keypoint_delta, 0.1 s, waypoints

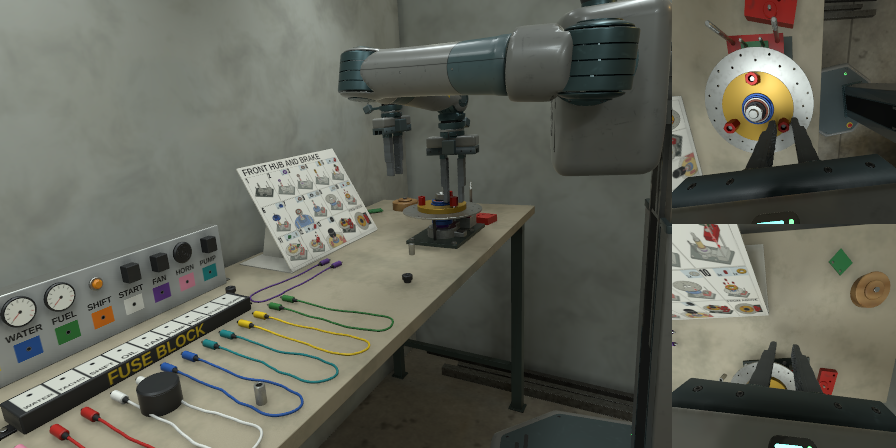R 165 211 1465, 0 100 0, 73 0 69, 28. L 297 267 1258, 0 100 0, 88 0 -48, 28. Base. Camera 394, -2 24 97, 100 9 0

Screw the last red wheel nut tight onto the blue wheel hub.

R500500499500500500499500501 L499499500502501545501501456 B500500500
